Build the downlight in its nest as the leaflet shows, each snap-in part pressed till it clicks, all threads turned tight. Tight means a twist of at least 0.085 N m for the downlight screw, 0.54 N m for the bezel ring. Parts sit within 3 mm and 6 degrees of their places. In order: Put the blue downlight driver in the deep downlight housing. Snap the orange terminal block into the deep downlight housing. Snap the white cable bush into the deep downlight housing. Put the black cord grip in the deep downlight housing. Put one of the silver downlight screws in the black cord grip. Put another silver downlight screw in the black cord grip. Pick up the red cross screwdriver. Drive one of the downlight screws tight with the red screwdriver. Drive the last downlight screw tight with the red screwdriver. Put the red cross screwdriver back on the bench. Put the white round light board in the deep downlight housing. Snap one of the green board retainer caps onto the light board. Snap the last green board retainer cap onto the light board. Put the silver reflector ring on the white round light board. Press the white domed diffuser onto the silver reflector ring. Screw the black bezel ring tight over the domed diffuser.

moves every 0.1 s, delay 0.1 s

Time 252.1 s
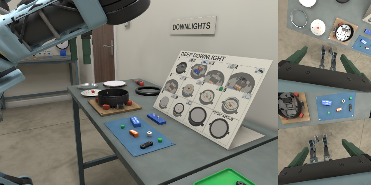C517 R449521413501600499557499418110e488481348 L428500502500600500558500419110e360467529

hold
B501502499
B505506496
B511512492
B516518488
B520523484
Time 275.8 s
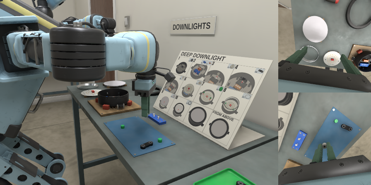C517 R502566416500600500475500403015e470509344 L451539560500600500541500409110e384488597

R484493550501485500500e528493534
R484495550501485501500e527493537
R484495550501485501500
R484495551501485500500
R484496551500485500500
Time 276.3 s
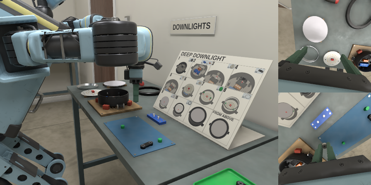C517 R493562443500600500503500400015e485505364 L451539560500600500541500409110e384487597

R484495550500485500500
R483495549501485500500e514493549
R483495549501485500500
R484496550501485500500
R484503549500485500500
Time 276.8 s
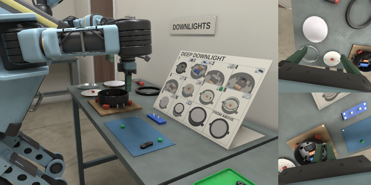C517 R484559470500600500531500405015e494502391 L451539560500600500541500409110e384486597

R485511546500486500500
R489520533501490500500
R495525515
R499522503501499500500
R500513499e501503500
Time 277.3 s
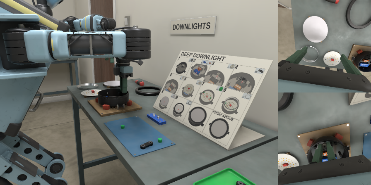C517 R479568487500600500547500412015e495507412 L451539560500600500541500409110e384487597

R500505499
R500501500
hold
hold
hold
hold
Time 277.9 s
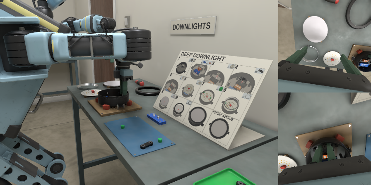C517 R479570487500600500547500412015e495508412 L451539560500600500541500409110e384488597

R499505499
R499510499
R499512500
R500511500
R500510500
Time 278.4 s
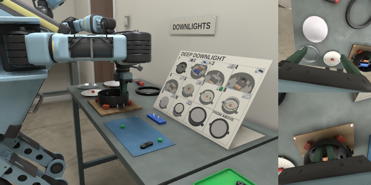C517 R479574487500600500547500412015e495510412 L451539560500600500541500409110e384488597

R498510499
R498514498
R497517498
hold
hold
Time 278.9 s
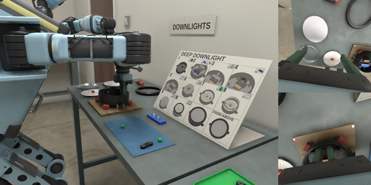C517 R479576487501600501547500412015e495511412 L451539560500600500541500409110e384488597

R497511498
R498507498
R499503498
R499500498
R500498499
R499497499
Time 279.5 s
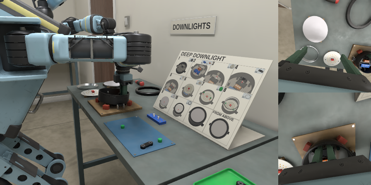C517 R479576487500600501547500412015e495511412 L451539560500600500541500409110e384488597

R499496500
R499496500
hold
hold
hold
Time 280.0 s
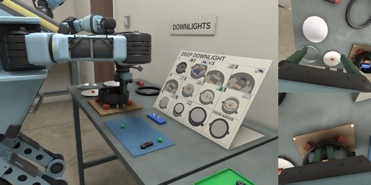C517 R479574487500600500547500412015e495511412 L451539560500600500541500409110e384488597

R500500500501500498500
R500500500502500496500
R500500500503500495500
R500501500503500495500
R500501500502500496500
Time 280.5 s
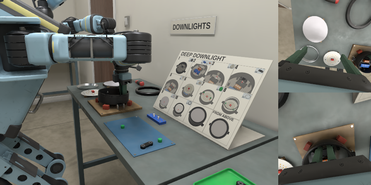C517 R479575487506600503548500412015e495510411 L451539560500600500541500409110e384488597

R500502499500500498510
R500502499500500500506
hold
R500500500500500500500
R500499500
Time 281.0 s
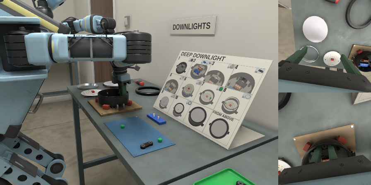C517 R479575487509599505548500412021e495511411 L451539560500600500541500409110e384488597

R500488500
R501475498500502500507
R504467489500509500500
R506467477500519501500e499479478
R509478464500531502500e498483467
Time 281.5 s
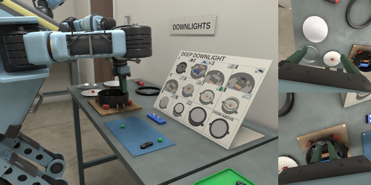C517 R480564483510599504539500408021e495506408 L451539560500600500541500409110e384488597

R512492453500539502500
R513501447500543502500
R513503446500544502500
R513504447500544502500
R512504448500544502500e484504452
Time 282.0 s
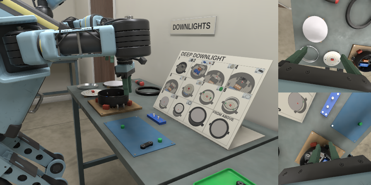C517 R486561457508600499465501406028e492503385 L451539560500600500541500409110e384488597

R512504448500545502500e480503453
R513504448500545502500e476503451
R513503448501544501500
R512505447501544500500
R513504448501544499500
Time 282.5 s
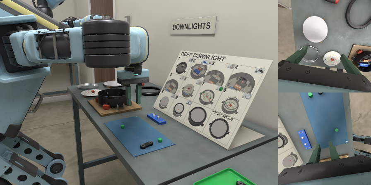C517 R493563429502600496407500464028e481505358 L451539560500600500541500409110e384487597

R513504448501544500500
R513504448501544500500
R513505449501544500500
R513508450501543499500
R512512452501540499500
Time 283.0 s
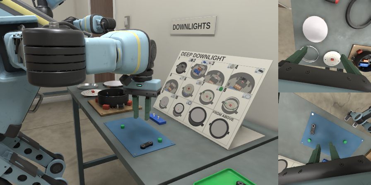C517 R500566401500600499411500545028e462509338 L451539560500600500541500409110e384487597

R509517465500529499500
R505520479500517500500
R502515491500508500500
R501507498
R500503501
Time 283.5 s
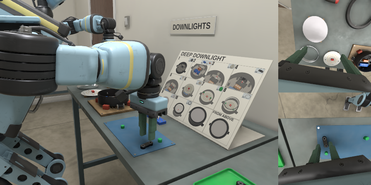C517 R504574387500600500435500576028e452511331 L451539560500600500541500409110e384487597

hold
hold
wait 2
R499506501500501500500
R499512501500502500500
R499514501500502500500
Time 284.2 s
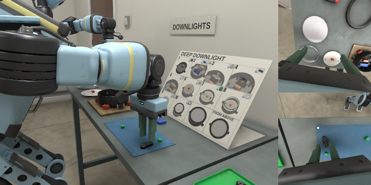C517 R504576388500600500435500576028e452511331 L451539560500600500541500409110e384487597

R500512500
R500508500
R500503500500500500472
R500501500
hold
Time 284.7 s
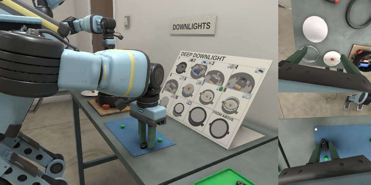C517 R503581388500600500437500577025e453512332 L451539560500600500541500409110e384487597

hold
R500498500
R500488501
R499477504500498500500
R495469516500493500500
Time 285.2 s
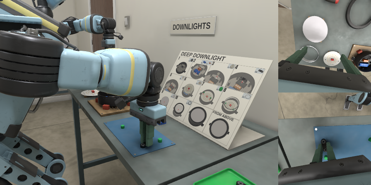C517 R503579388500600500437500577014e453512332 L451539560500600500541500409110e384487597

R492468529500488500500
R488476541500484500500
R486486547500481501500e529493519 Le499500500
R485492550500480501500e532491523
R486494550501480500500e533491528
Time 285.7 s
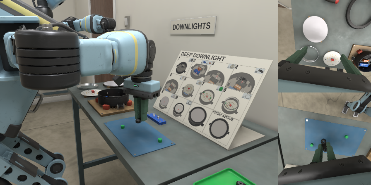C517 R498566405500600500420500560014e461509337 L451539560500600500541500409110e384487597

R484496551501479500500
R485496551501479500500
R485496551501480501500
R485496550500480501500
R484496550500479500500e528492546
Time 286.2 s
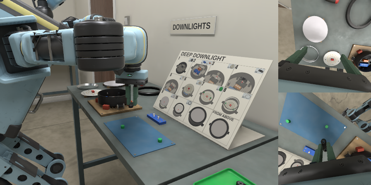C517 R490563432500600500403500525014e479506356 L451539560500600500541500409110e384487597

R484496550501479500500e524492548
R485495550501480500500e521492550
R485495550501480500500
R485495550501479500500
R484496550501479500500
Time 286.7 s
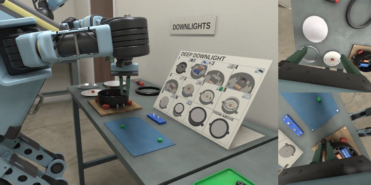C517 R481560459500600500401500486014e492502383 L451540560500600500541500409110e384489597

R484503549500480500500
R486509546500482500500
R491517531501487500500e500506533
R495522514501494500500
R499516503501498500500
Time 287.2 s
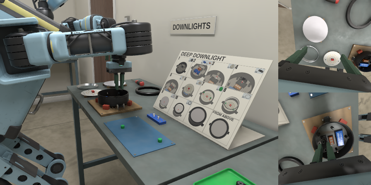C517 R474563483500600499411499454014e495504409 L451539561500600500541500409110e384487597

R500510499
hold
R500501500
hold
hold
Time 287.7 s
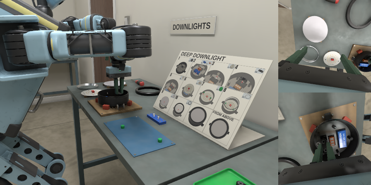C517 R473568484500600500412500452014e495506410 L451539560500600500541500409110e384487597

hold
R500504500
R500509500500501500500
R500512500
R500511500
R500507500
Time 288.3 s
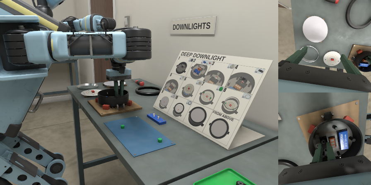C517 R473572484500600500412500453014e495508411 L451539560500600500541500409110e384487597

R500503500
R500502500
hold
hold
R500502500500500500510
R500502500500500500503
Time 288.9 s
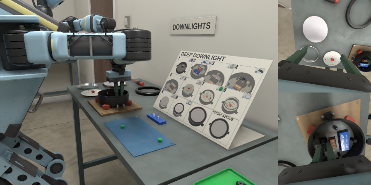C517 R473573484500600500412500453015e495509411 L451539560500600500541500409110e384487597

R499494500
R499481499
R507472494501491500505
R517472483500476500500
R525480473500464500500
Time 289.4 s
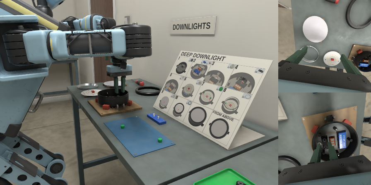C517 R475565482500600500417500444022e495505409 L451539560500600500541500409110e384487597

R529493469500458500500
R531502468500455500500
R530505468500455500500
R530506468500456499500e494502467
R530506469499456499500
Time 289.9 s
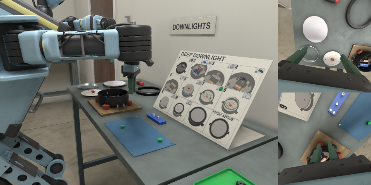C517 R491562465499600501482500402022e494506390 L451539560500600500541500409110e384487597

R529506469499456499500
R529507469500456500500
R529510469500456500500
R528512471500459499500
R521517477499467499500
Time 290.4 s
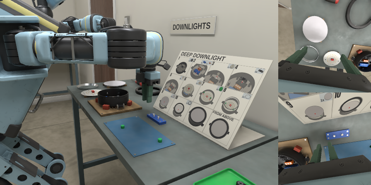C517 R507567449500600501559501419022e490508375 L451539560500600500541500409110e384487597

R514519484499477500500
R507515492500488500500
R502507498
R500503500
hold
